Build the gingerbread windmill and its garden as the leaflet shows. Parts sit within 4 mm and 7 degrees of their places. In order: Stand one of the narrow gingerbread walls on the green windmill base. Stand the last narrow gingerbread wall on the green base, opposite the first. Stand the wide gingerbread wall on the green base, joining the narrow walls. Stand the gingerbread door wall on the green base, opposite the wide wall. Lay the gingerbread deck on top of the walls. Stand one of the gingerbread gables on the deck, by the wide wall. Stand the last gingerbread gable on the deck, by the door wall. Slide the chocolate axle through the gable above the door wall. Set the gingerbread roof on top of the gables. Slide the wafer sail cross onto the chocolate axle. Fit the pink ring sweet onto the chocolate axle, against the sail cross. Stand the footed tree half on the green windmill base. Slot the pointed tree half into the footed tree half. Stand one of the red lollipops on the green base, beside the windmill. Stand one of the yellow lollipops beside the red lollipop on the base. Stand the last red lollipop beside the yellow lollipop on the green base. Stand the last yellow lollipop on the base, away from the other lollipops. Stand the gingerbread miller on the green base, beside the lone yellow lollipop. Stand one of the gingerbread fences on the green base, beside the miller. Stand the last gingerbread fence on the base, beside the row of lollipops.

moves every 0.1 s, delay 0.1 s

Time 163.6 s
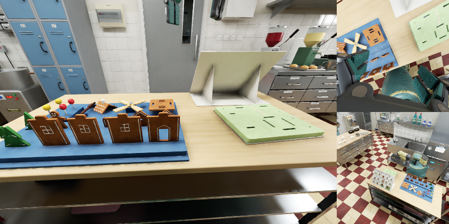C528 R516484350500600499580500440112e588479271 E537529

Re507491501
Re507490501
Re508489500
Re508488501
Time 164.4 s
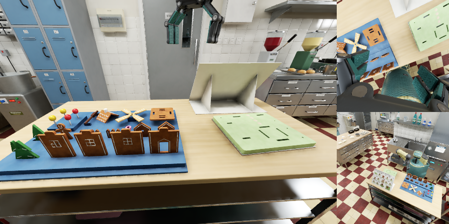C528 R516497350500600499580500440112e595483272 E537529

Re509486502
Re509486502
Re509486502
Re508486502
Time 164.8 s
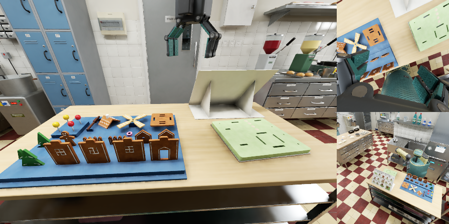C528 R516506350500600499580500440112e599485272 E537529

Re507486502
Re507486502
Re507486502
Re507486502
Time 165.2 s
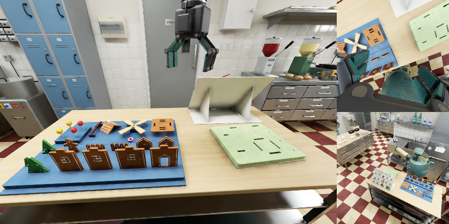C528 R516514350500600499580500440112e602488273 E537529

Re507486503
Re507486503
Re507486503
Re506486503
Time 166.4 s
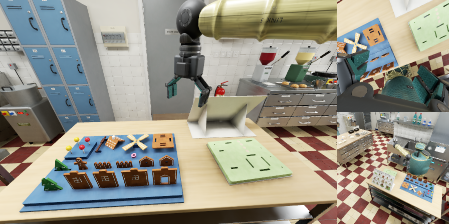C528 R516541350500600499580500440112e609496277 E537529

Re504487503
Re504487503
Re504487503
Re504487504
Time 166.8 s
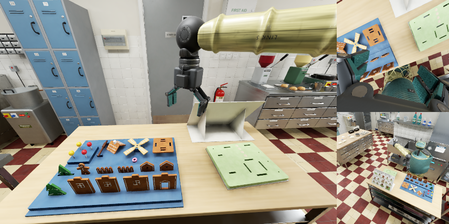C528 R516550350500600499580500440112e611499279 E537529

Re504487504
Re504487504
Re503486504
Re503486504
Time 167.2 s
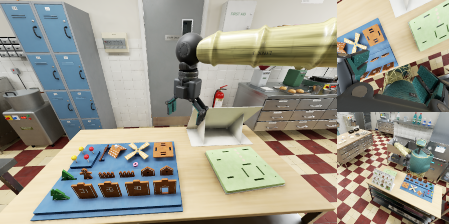C528 R516559350500600499580500440112e613502280 E537529

R499499500e503487504
R500499500500499500500e503488503
Re502490503
Re502491503
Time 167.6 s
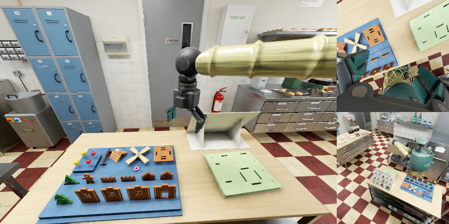C528 R516567350500600499580500441112e614505282 E537529

Re502492502
Re502492502
Re501493502
Re501493502
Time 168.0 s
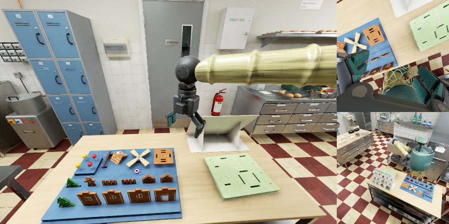C528 R516573350500600499581500441112e615507284 E537529

Re501495502
R499499500e501495501
Re501496501
hold
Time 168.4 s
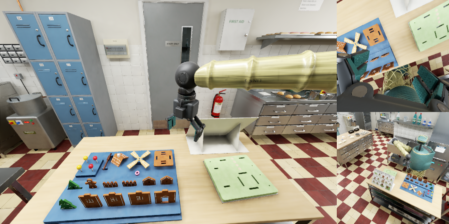C528 R516577350500600499580500441112e615508284 E537529

Re501498500
R500499500
hold
hold
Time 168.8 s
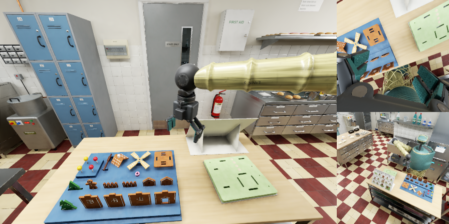C528 R516578350500600499581500441112e615508285 E537529

B500500499
B500500494
B500500486
B500500477
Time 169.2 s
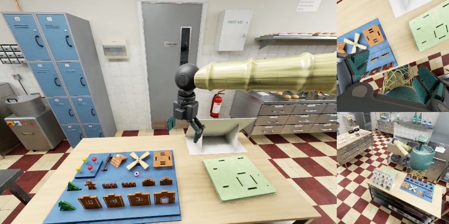C528 R516578350500600499581499441112e615508285 E537529

R501500499 B500500467
B500500458
B500500450
R501499500 B500500443
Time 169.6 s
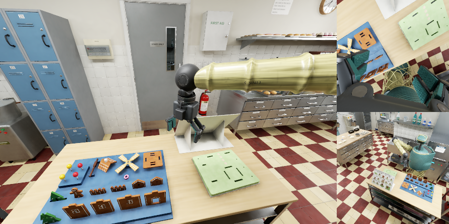C528 R516578350500600499581500441112e614508287 E537529

B500500437
B500500431
B500500427
R500499499500501500500 B500500424
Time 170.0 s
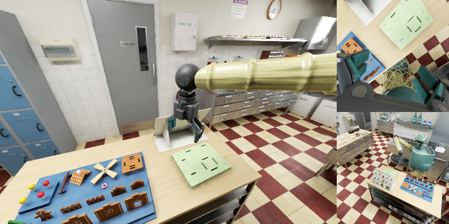C528 R516578350500600499580500441112e613508288 E537529

B500500421
B500500420
B500500421
B500500422
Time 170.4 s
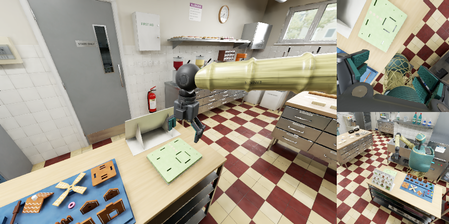C528 R516578350500600499580500440112e613508288 E537529

B500500424
B500500428
B500500433
B500500439
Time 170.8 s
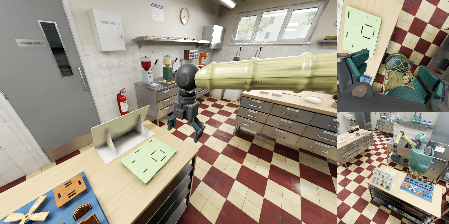C528 R516578350500600499580500440112e613508288 E537529

R499500500 B500500446
B500500453
B500500461
R499500500 B500500470
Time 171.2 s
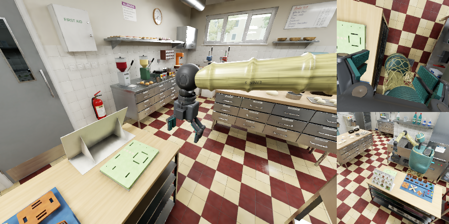C528 R516578350500600499580500440112e614508286 E537529

B500500479
R498500501 B500500488
R498500501500499500500
hold
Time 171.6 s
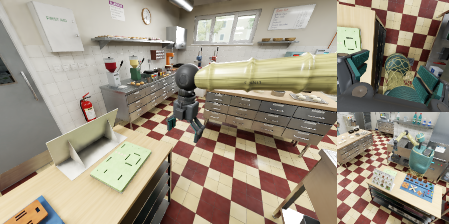C528 R516578350500600499580500440112e615508285 E537529

hold
hold
hold
B503500500
B510500500
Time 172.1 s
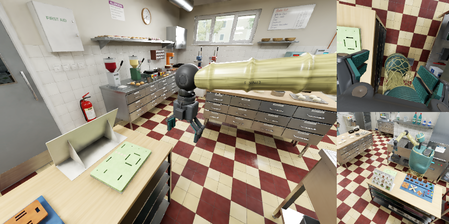C528 R516578350500600499581500441112e615508285 E537529

B517500500
B524500500
B530500500
B537500499
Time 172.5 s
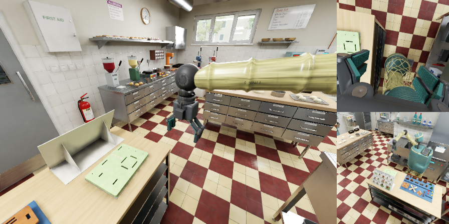C528 R516578350500600499581500441112e614508284 E537529

B543500499
B549500500
B554500500
B558500500
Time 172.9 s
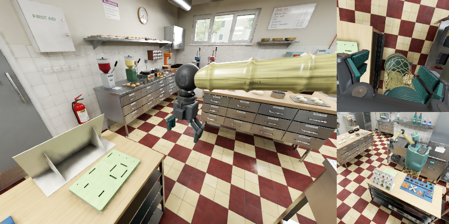C528 R516578350500600499581500441112e613508282 E537529

B562500500
B565500499
B567500499
B568500500
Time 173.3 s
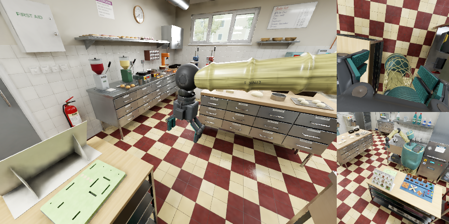C528 R516578350500600499580500441112e613508282 E537529

B568500500
B568500500
B567500500
B564500500
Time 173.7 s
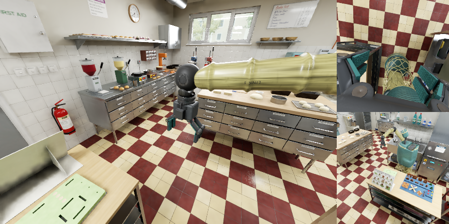C528 R516578350500600499581500441112e613508282 E537529

B561500499
B558500499
B554500500
B549500500
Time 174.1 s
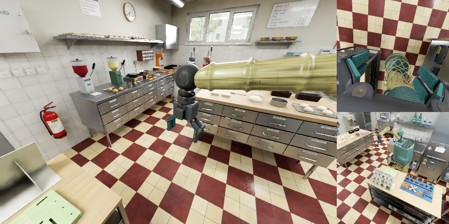C528 R516578350499600499581500441112e613508282 E537529

B544500500
B538500500
B531500500
B524500500
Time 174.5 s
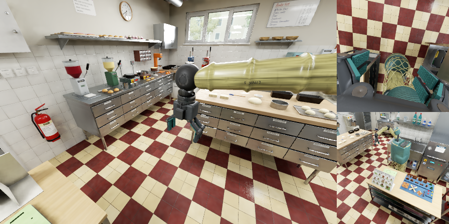C528 R516578350499600499581500441112e614508283 E537529

B517500500
B510500500
hold
B502500502
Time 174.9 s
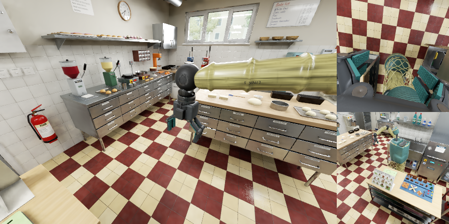C528 R516578350499600499581500441112e615508284 E537529

B505500505
B509500508
B513500510
B517500513
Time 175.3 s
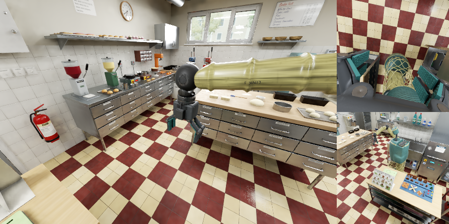C528 R516578350500600499581500441112e615508284 E537529

B520500516
B523500519
B527500522
B531501524
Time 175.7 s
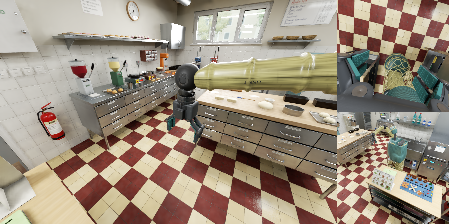C528 R516578350500600499581500441112e615508283 E537529

B534501527
R499501501 B537501528
B541501531
B544501533
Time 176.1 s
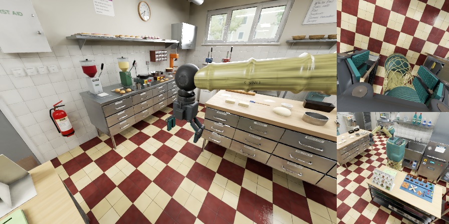C528 R516578350500600499581500441112e614508282 E537529

B546501536
B549502538
B551502540
R499500501 B554502541
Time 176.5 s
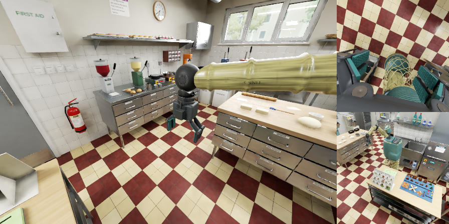C528 R516578350500600499581500441112e614508281 E537529

B556502543
B558503545
B561503547
B563503546
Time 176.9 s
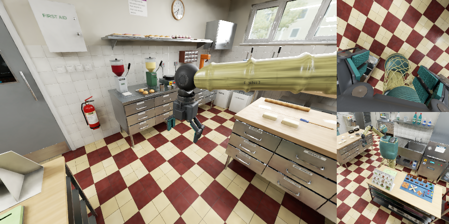C528 R516578350499600499581500441112e614508280 E537529

B564503548
B566503550
B567503551
B568504553
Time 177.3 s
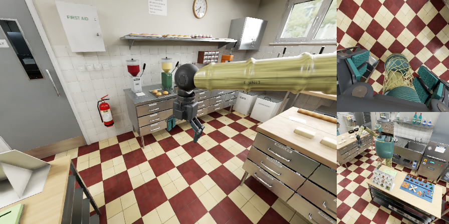C528 R516578350500600499581500441112e614508280 E537529

B570504554
B571504552
B571504553
B571504554
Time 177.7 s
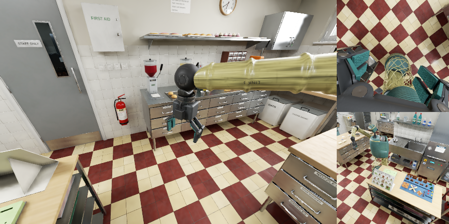C528 R516578350499600499581500441112e613508279 E537529

B572504554
B572504554
B572504555
B572504555
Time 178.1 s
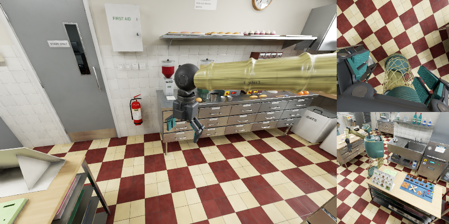C528 R515578350499600499581500441112e613508279 E537529

B572504554
B571504553
B570504553
B569504552
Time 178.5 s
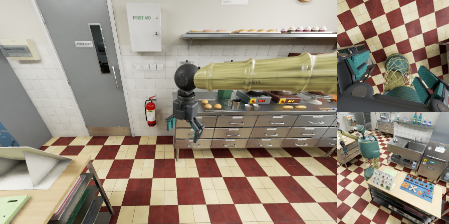C528 R516578350499600499581500441112e613508279 E537529

B568504551
B567504550
B565503548
B563503546
